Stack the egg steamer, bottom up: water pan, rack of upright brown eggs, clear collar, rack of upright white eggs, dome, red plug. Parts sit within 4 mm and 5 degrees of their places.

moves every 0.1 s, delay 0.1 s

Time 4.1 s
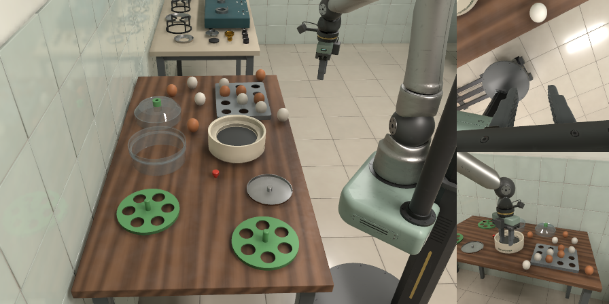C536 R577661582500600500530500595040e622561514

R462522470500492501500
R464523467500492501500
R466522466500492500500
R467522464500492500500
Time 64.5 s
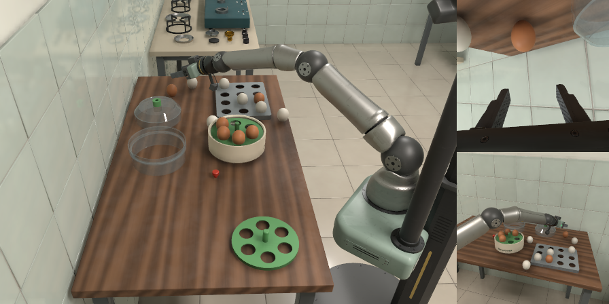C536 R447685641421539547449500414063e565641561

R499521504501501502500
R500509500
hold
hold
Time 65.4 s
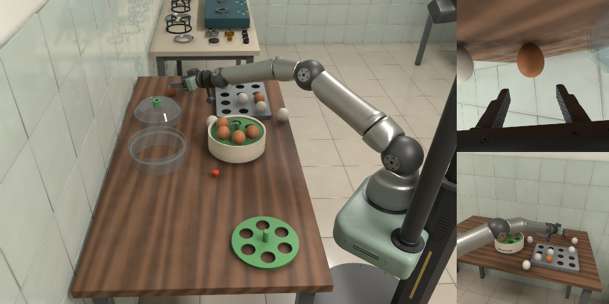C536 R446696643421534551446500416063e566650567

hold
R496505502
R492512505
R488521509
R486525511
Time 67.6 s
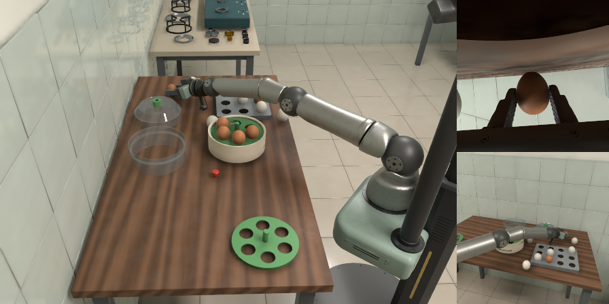C536 R439708648421534551445500416043e555672562

R509485493500497500500
R512487486500494500500
R513485481500492500500
R515487476500488499500
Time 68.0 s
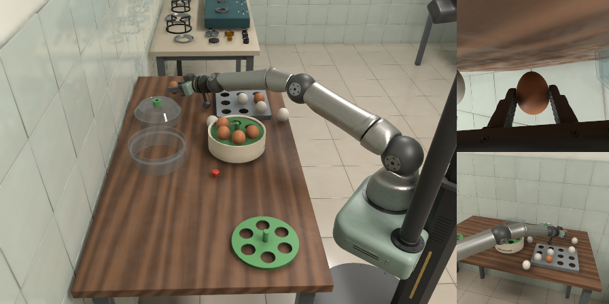C536 R442702645419534548449500414043e562660568

R519487470500483500500
R523486469500481501500
R523488468500481500500
R523490467500481500500
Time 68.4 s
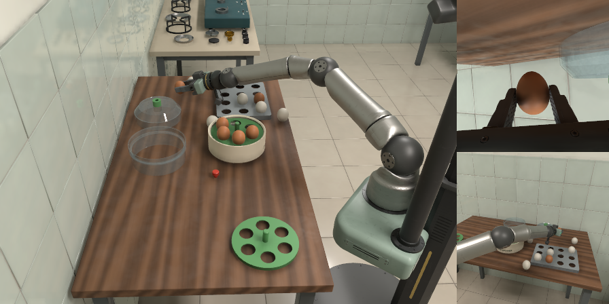C536 R449697634412534532466500406043e583652580

R524491467499481500500
R525492468499481500500
R525493467499481500500
R526495468499481499500
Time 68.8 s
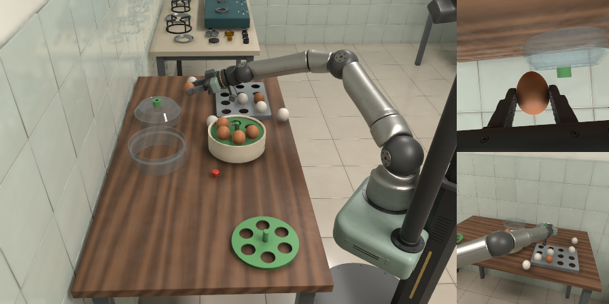C536 R461691618406534503497501400043e599649586

R526494468500481499500
R526493467500481500500e522499504
R527494468499481500500e520501504
R527495469499481499500e516499502
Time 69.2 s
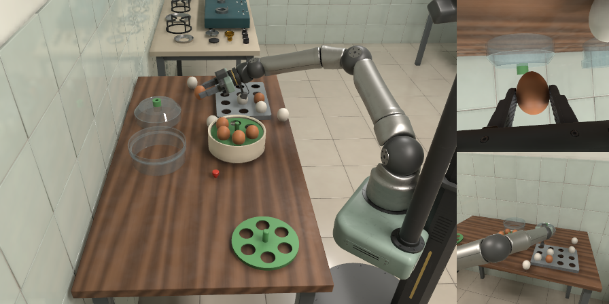C536 R473687604409534477525501403043e609647588

R527494468499481499500
R527494468499481499500
R528494468499482500500
R528494468499482500500
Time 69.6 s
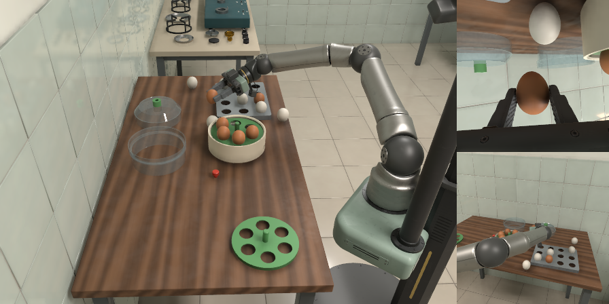C536 R485684590419534452551501414043e616645588

R528494469499481499500
R528494469499482499500e507497499
R528493470499484499500e510497499
R523494476500489499500e511495498
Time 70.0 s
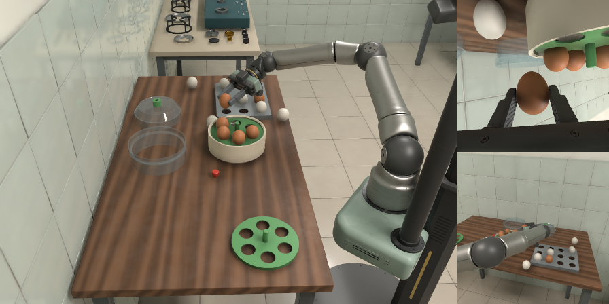C536 R497680576435534432572501431043e620643588

R515497483
R508499492
R503500498499499500500
hold
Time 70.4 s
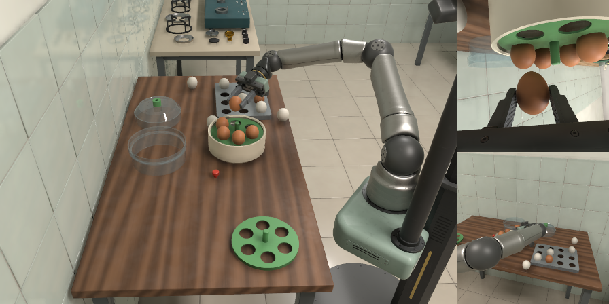C536 R505678568442535427579501438043e625640587

hold
R500514500
R500527499
R500531500
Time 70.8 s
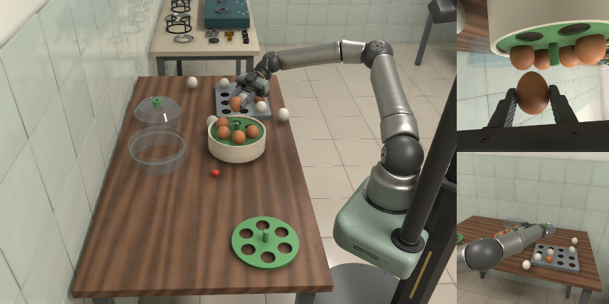C536 R505681568442534426579500439043e624642588

R500530500
R500523500
R500514499
R500507500
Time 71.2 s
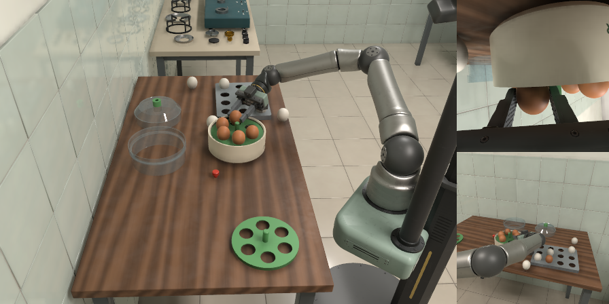C536 R505693568442534426579500439043e623648590

R500503501500501500508
hold
R500500500
hold
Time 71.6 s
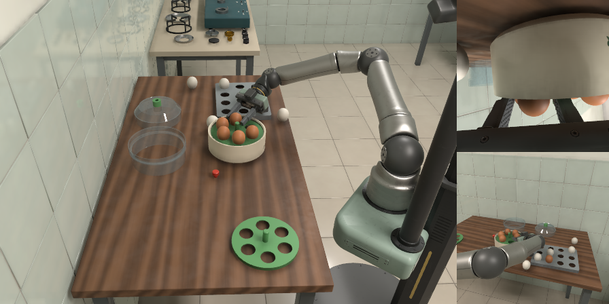C536 R505695568442534426579500438051e624649591

hold
R500493500e501500500
R500485500
R500477500
R501473503501500499511
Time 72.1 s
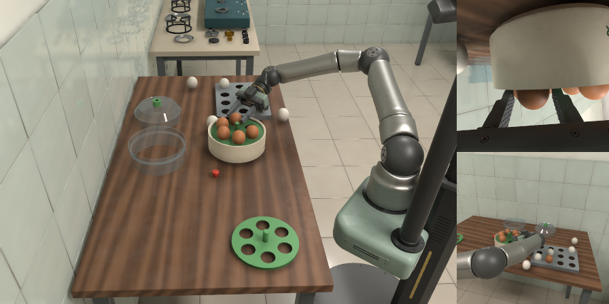C536 R505693568442534426579500438051e624648590

R505479512504499496500
R510491521508498493500
R512500526511498491500
R512505527513497490500e489484491
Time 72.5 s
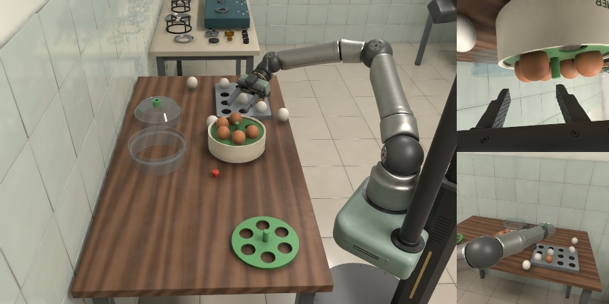C536 R507683573445542428579500439062e623639586

R512507527514497489500e487486491
R512508527515498489500e487485491
R512507527515497489500
R513508528515497489500
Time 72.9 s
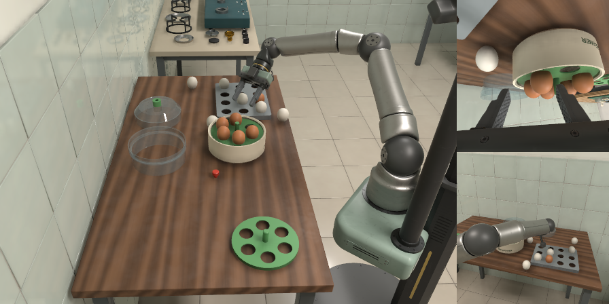C536 R512686584454562436581500442062e618632582

R513509528515498490500
R513508528515498490500
R512509528515497489500
R512509528515497490500e487497495
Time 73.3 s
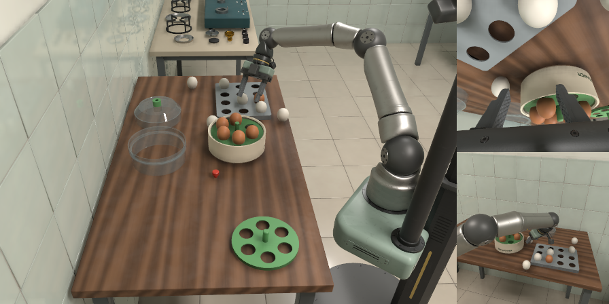C536 R518689598469583453584501446062e612627578

R513508528515498490500e490497495
R513508529515498490500
R512508528515497490500
R513507529516497491500
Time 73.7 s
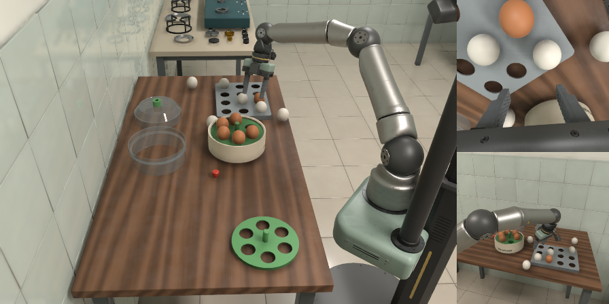C536 R523693611484595473586500449062e607626576

R513507529516498491500
R512507528514498492500
R510506524510498494500
R508503517505499497500
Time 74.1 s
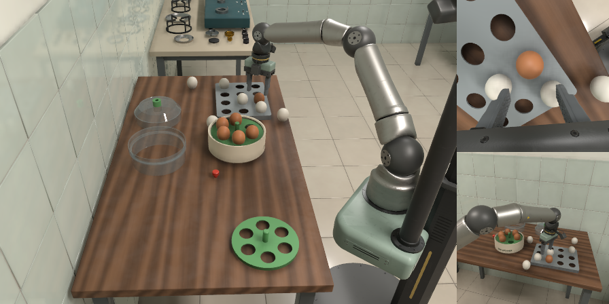C536 R528697624497600495588500452062e602624573

R503502508
R500501502
R500500500
hold
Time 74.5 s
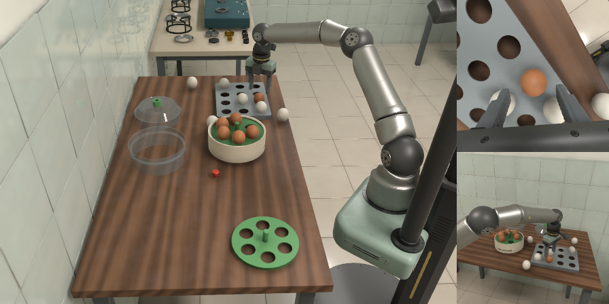C536 R530697628500600500588500453062e601625573

R500501500
R500505500
R500511499e502504504
R500518499e502506505
R501522500e501506505
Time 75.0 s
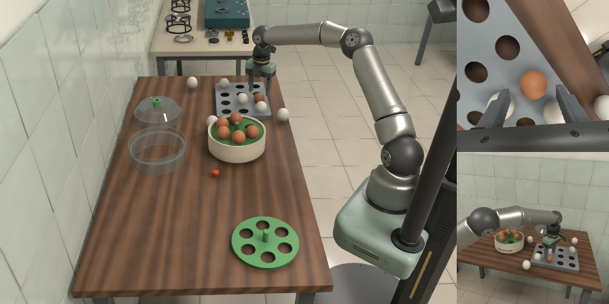C536 R530701628500600500588500453062e602626574

R500519500e500505504
R500513500e500504503
R500506500
hold
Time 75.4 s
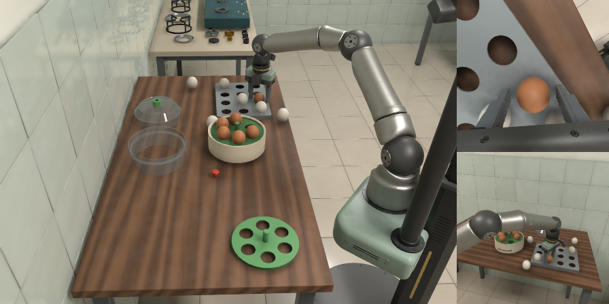C536 R530708628500600500588500453062e602629576

hold
R500500500500500500480
hold
hold
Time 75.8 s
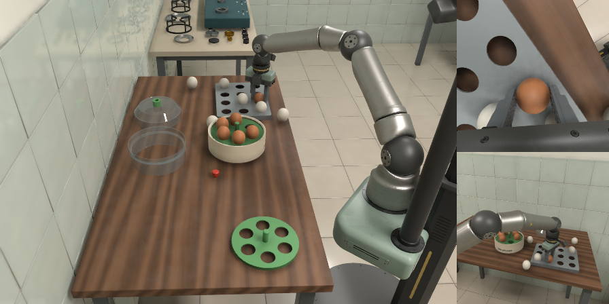C536 R531708628500600500588500453043e602629576

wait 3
R500493500
R500484499
R499473496501499500500
R498468492500496500500
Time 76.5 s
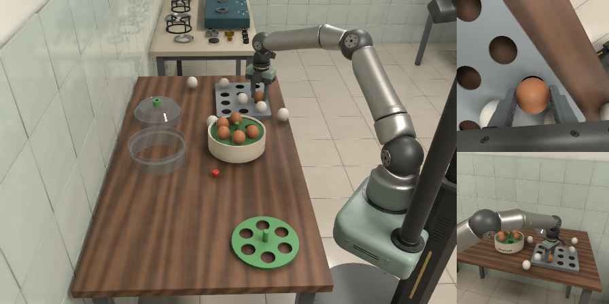C536 R531705628500600500588500453043e602627575

R496470482500491500500
R495478474500485500500e506485489
R493483469500482500500e507486489
R493487468500482499500e506486489
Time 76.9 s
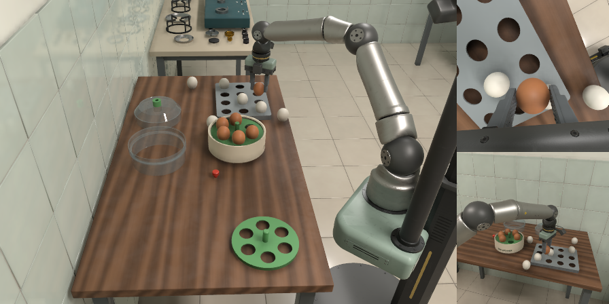C536 R529692620500600500594501466043e604620570

R493489466500482499500
R493491467499483500500
R493491467499483500500
R493492466500482500500
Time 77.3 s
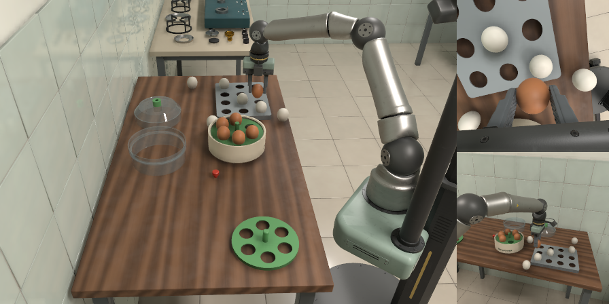C536 R526687606500600500600500493043e606614565

R493493465500482500500
R493494466500482500500e503492492
R492494466499482500500e503494493
R493494466499482500500e501494492
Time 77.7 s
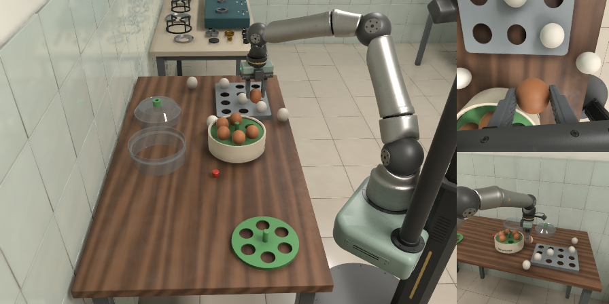C536 R524684590500600501598500521043e607609560

R492495465500482500500e500494492
R492495466500483500500
R493494466500483500500
R493494467500485500500
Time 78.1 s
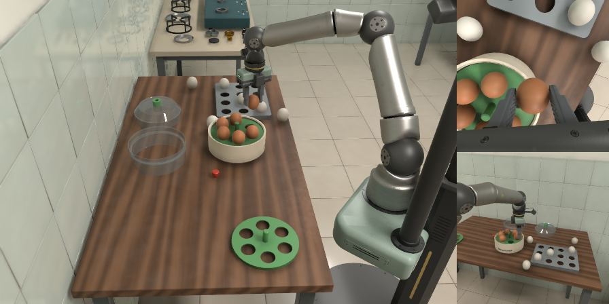C536 R521682575500600500589500547043e608606556

R494496473499490500500
R496497482
R499498492500499500500
hold
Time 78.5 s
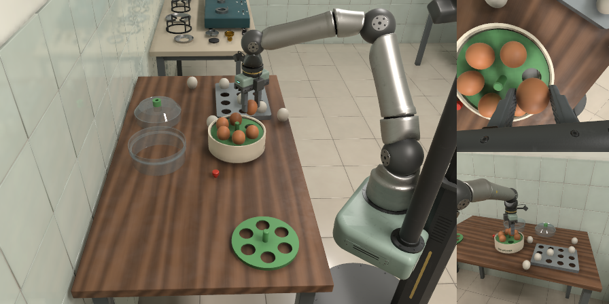C536 R519680563500600500580500560043e607604553

hold
R500500500
R500502500
R500514500e499505507
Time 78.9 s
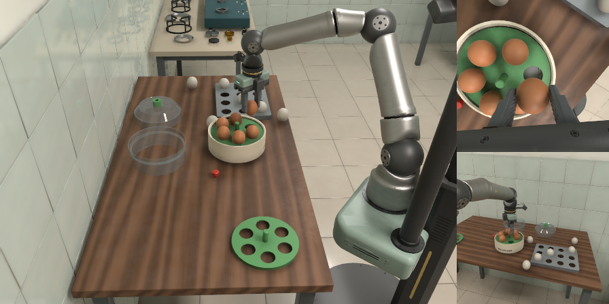C536 R519680563500600500580500560043e607604552

R501526500e498508511
R500530500
R500528499
R500522500
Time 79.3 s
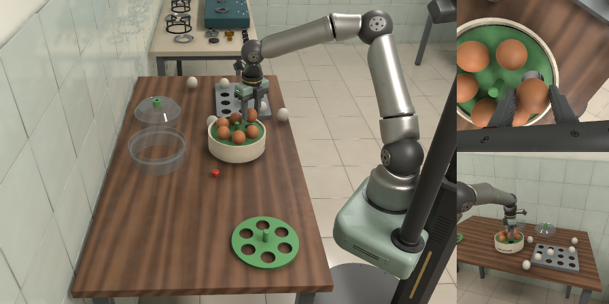C536 R519689562500600500580500560043e606607556

R500513500
R500507500
R500503500500500500507
R500502500
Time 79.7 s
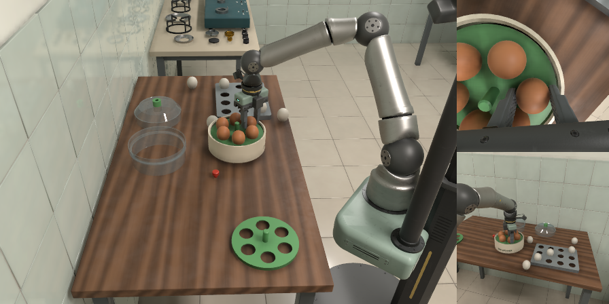C536 R519696562500600500580500560043e604608557

hold
hold
hold
hold
R500492500
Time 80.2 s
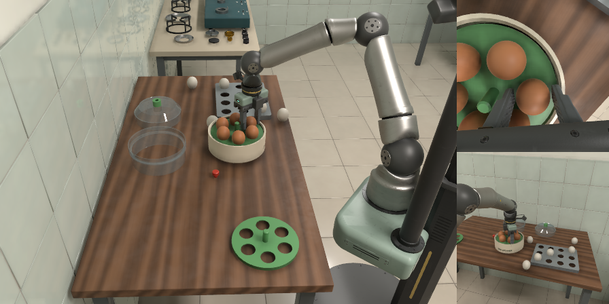C536 R519696562500600500580500560050e604608557

R500483500
R498471500e504495494
R492463499500500500480e500496494
R476469496
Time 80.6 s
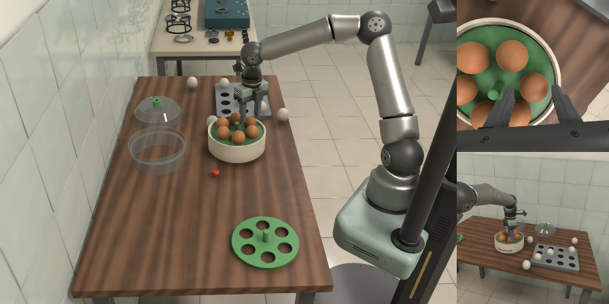C536 R518687563500600500580500560050e605607556

R460482494
R450496493
R448504492
R448511492
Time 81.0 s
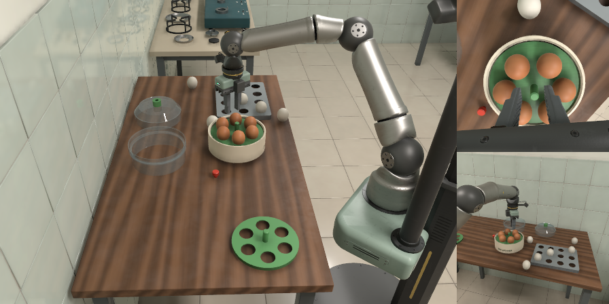C536 R500680559500600500580500560030e593611555

R449514493e451532499
R449516493
R450517493
R452516492
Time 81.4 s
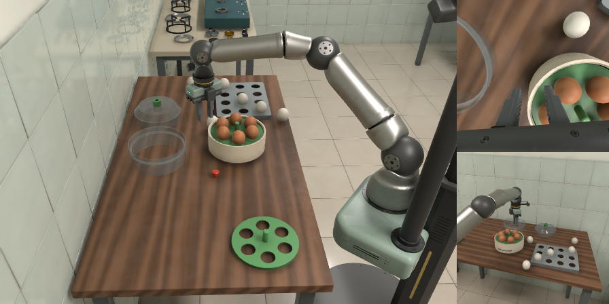C536 R478686555501600500580500560030e570625553

R456515494
R467511495
R480507497
R491503500
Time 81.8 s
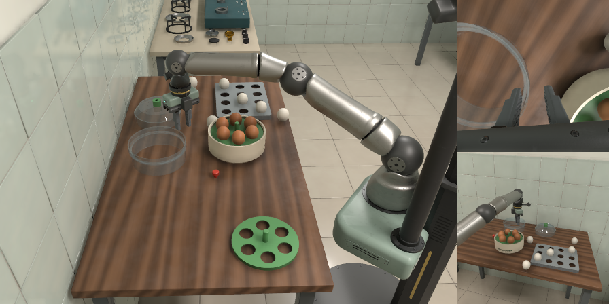C536 R461692552500600500580500560030e551641542

hold
hold
R500499500
R500500500
R500504500
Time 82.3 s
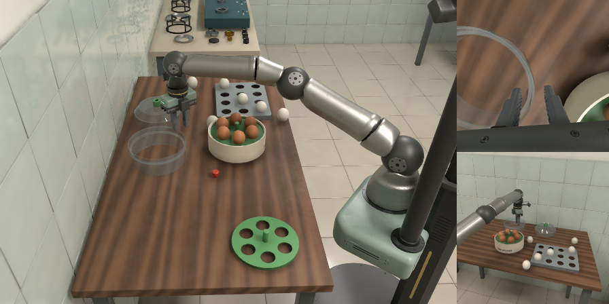C536 R459692552500600500580500560030e548644540

R500508500
R500514500
R501517500
R500515500
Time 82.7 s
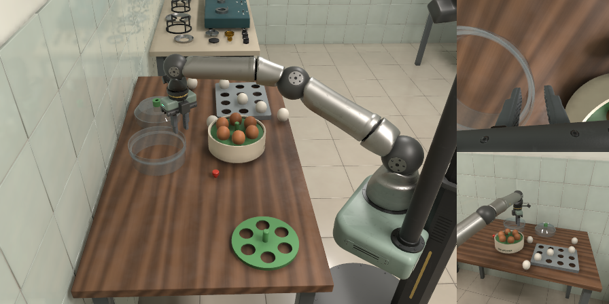C536 R459696552500600500580500560030e549644541

R500510500
hold
hold
R500500500
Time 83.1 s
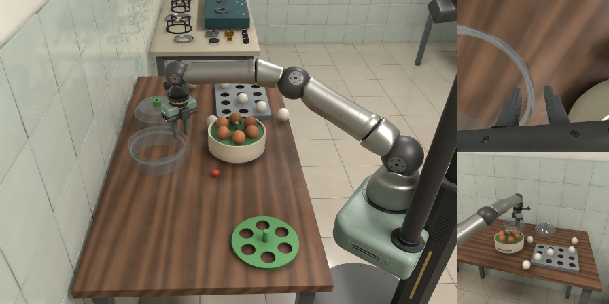C536 R460700552500600500580500560030e550645543

R500500500500500500470
hold
hold
hold
hold
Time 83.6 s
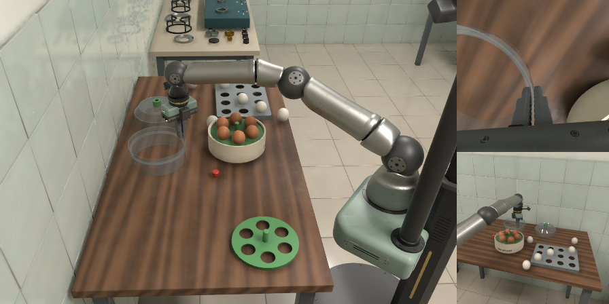C536 R460700552500600500580500560004e550645543

hold
R500494500500500500507
R501485500
R502472500
R505460502499500501500e503490496
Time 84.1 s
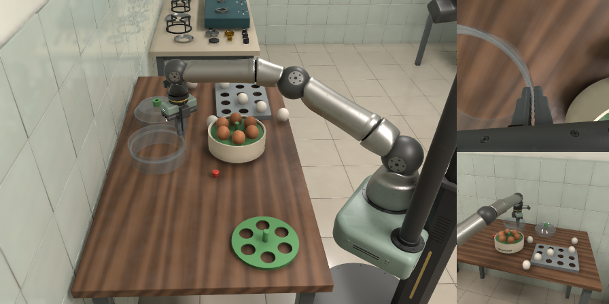C536 R460698552501600500580499560004e549644542

R514455503e513481504
R523458505e524472510
R532463507499501502500
R538470508
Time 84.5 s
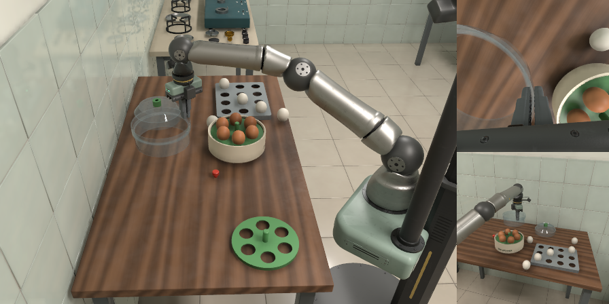C536 R464682553500600500580500561004e555636543

R544477510499500501500
R545485510
R542490510
R538493509499500501500e540480509
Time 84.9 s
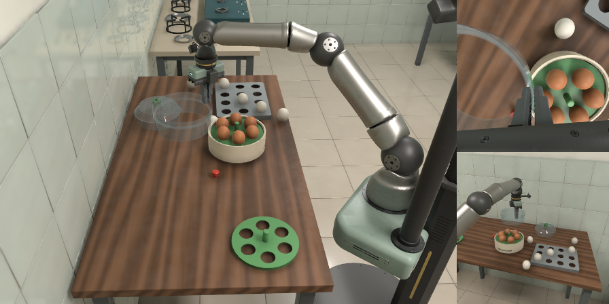C536 R482670558498600500580501560004e575619551

R539495508e541481507
R543495510499500501500
R545496510
R547498510
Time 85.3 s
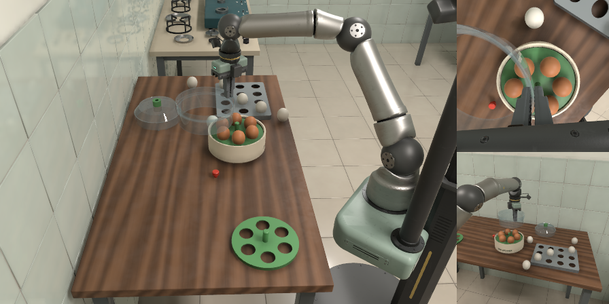C536 R502667563497600499580503560004e594610554

R546502510499500501500e542484494
R540505509
R527508507
R513508503
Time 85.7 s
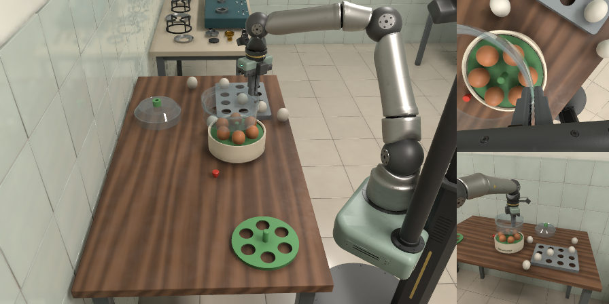C536 R522668568497600498580504561004e612602551

R505505501
hold
hold
hold
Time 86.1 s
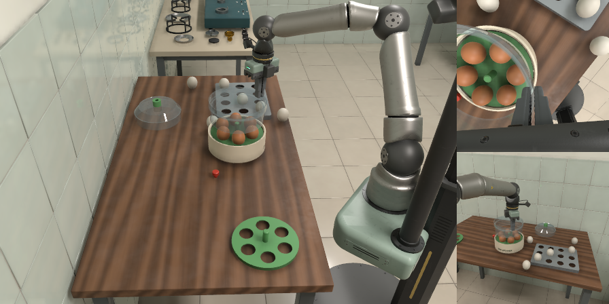C536 R526671569497600498580503560004e615601550

R500502500501500499500
R501505500503500497500
R500510499
R500516500
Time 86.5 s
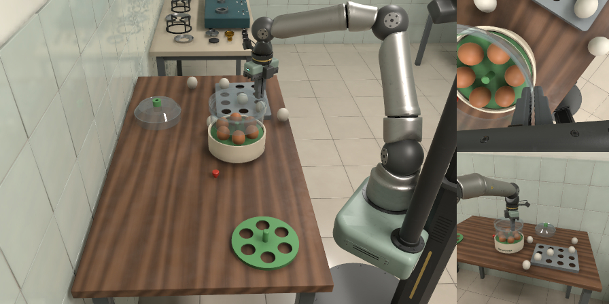C536 R526672569499600500580501560004e614601550

R500518500
R500517499
R500512500e499503506
R500508500e500503505
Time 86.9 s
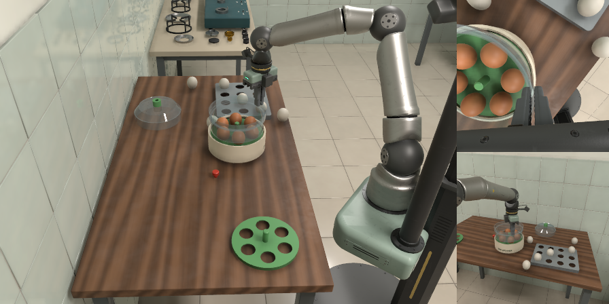C536 R526680569500600501580499560004e613602551

R500504500e500502503
R500502500500500500518e500501501
R500501500e500500501
hold
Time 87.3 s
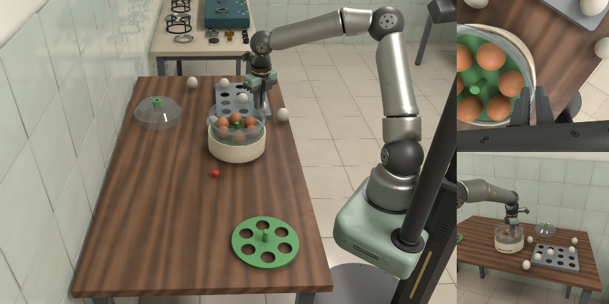C536 R526682569500600502580499561022e612603553

hold
hold
hold
R500493500
R500485498500500500519
